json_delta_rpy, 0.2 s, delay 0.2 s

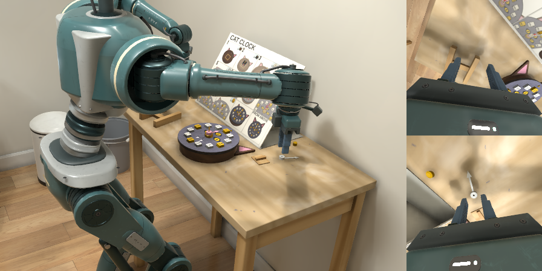R 508 -207 825, 0 1 -100, -42 -91 -1, 31. L 367 214 878, -1 0 -100, 42 -91 0, 60. Base. Camera -382 -1105 1519, 48 74 -47, 85 -53 4

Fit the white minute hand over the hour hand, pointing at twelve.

{"right": {"position": {"x": 0.4, "y": 0.4, "z": -11.0}}}
